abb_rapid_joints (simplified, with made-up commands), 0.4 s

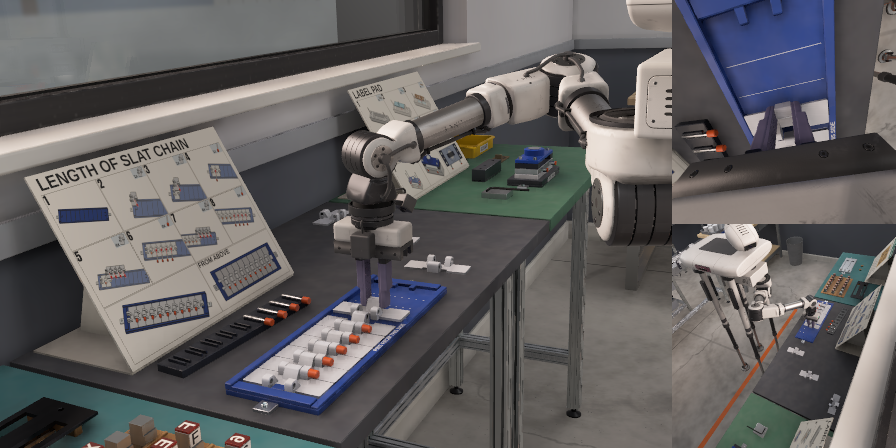R joints 67 107 -93 127 -78 78 148, 622 -21 30, 0 0 -100, -100 -1 0, 20. Torso joints 618. Base. Camera 102 991 477, 48 -83 -28, -87 -49 -5
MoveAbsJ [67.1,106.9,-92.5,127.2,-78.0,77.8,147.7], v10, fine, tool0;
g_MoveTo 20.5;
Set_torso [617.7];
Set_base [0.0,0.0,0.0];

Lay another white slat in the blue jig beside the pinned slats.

MoveAbsJ [66.6,106.7,-93.1,127.4,-78.6,77.3,148.4], v20, fine, tool0;
g_MoveTo 9.5;
Set_base [0.0,-0.1,0.0];
